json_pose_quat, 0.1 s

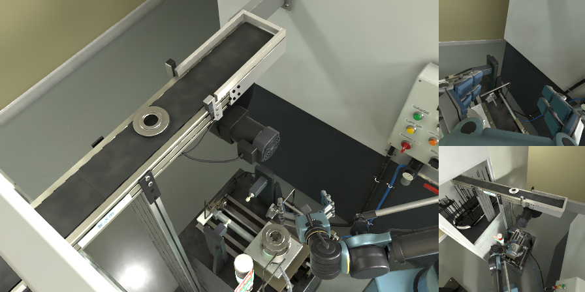R 489 483 1040, 88 4 -47, 5 -100 3, 120. Camera -54 682 2218, 55 3 -84, -8 -99 -8
{"arm": {"position": [0.489, 0.483, 1.040], "rotation": [0.003, -0.856, -0.030, -0.517], "gripper": 0.120}}

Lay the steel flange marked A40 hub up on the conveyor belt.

{"arm": {"position": [0.458, 0.526, 1.020], "rotation": [0.026, -0.849, -0.052, -0.526]}}
